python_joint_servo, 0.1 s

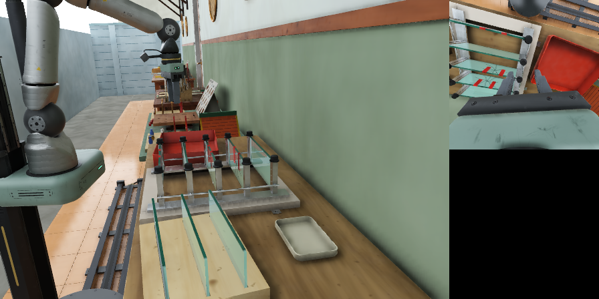R joints -3 5 15 110 -1 65 -9, 432 126 1084, 0 0 -100, -47 88 0, 44. Torso joints 502. Base. Camera 623 -1026 1253, -2 95 -30, 100 1 -4
arm.servo_j([-0.058, 0.088, 0.268, 1.928, -0.026, 1.129, -0.150])
arm.gripper.move(0.044)
torso.move(0.502)
base.move(0.000, 0.000, 0.000)

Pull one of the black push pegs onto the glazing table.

arm.servo_j([-0.051, 0.084, 0.276, 1.963, -0.026, 1.098, -0.306])
